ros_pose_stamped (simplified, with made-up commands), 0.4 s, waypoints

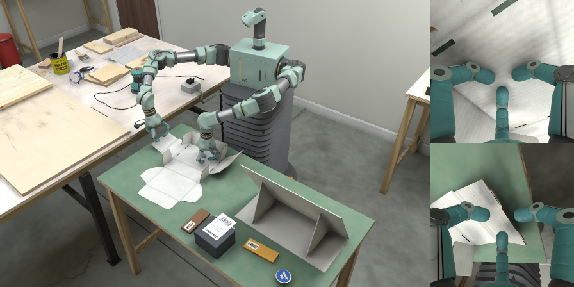R 558 -306 31, 1 22 -98, -88 -46 -11, 37, tips 0 -27 133, 23 13 132, -23 13 133. L 556 -16 -3, 7 -5 -100, 100 -3 7, 24, tips 0 22 129, 16 -10 126, -16 -9 127. Base. Camera 1721 837 1236, -65 -44 -62, -53 85 -4
right_pose: {position: {x: 0.5576, y: -0.3055, z: 0.0310}, orientation: {x: -0.852, y: 0.511, z: 0.054, w: 0.097}}
right_gripper: {position: 0.0369}
right_thumb: {thumb_x: 0.0000, thumb_y: -0.0267, thumb_z: 0.1326}
right_index: {index_x: 0.0228, index_y: 0.0132, index_z: 0.1324}
right_middle: {middle_x: -0.0228, middle_y: 0.0132, middle_z: 0.1326}
left_pose: {position: {x: 0.5560, y: -0.0163, z: -0.0029}, orientation: {x: 0.717, y: 0.696, z: 0.010, w: 0.042}}
left_gripper: {position: 0.0239}
left_thumb: {thumb_x: 0.0000, thumb_y: 0.0224, thumb_z: 0.1290}
left_index: {index_x: 0.0161, index_y: -0.0097, index_z: 0.1259}
left_middle: {middle_x: -0.0162, middle_y: -0.0094, middle_z: 0.1273}
base: {forward: 0.0000, left: 0.0000, turn_left: 0.000}

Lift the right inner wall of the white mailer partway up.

right_pose: {position: {x: 0.5590, y: -0.3025, z: 0.0087}, orientation: {x: -0.849, y: 0.509, z: 0.070, w: 0.127}}
right_gripper: {position: 0.0366}
right_index: {index_x: 0.0228, index_y: 0.0128, index_z: 0.1326}
right_middle: {middle_x: -0.0232, middle_y: 0.0128, middle_z: 0.1324}
left_pose: {position: {x: 0.5541, y: -0.0161, z: -0.0150}, orientation: {x: 0.717, y: 0.695, z: 0.008, w: 0.041}}
left_gripper: {position: 0.0353}
left_thumb: {thumb_x: 0.0000, thumb_y: 0.0258, thumb_z: 0.1319}
left_index: {index_x: 0.0217, index_y: -0.0122, index_z: 0.1324}
left_middle: {middle_x: -0.0222, middle_y: -0.0121, middle_z: 0.1327}
base: {forward: 0.0000, left: -0.0001, turn_left: 0.000}
